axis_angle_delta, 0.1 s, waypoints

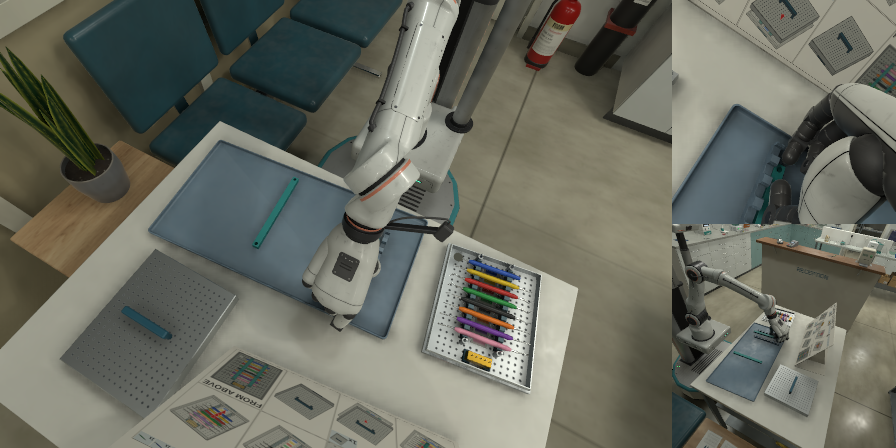R 650 104 15, -19 0 -98, 98 -1 -19, 9, tips 24 45 154, 25 88 156, 9 62 105, -14 57 94, -30 55 84. Base. Camera 853 142 682, -43 -18 -88, -45 89 4

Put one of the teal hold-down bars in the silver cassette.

position: 0.0 0.0 2.0; rotation: -0.18 0.96 0.20 0.1; gripper: 1.0; thumb: 0.0 0.0 0.0; index: 0.0 0.0 0.1; middle: 0.0 0.0 0.0; ring: 0.0 0.0 -0.1; little: 0.0 0.0 0.0
base: 0.0 0.0 0.0
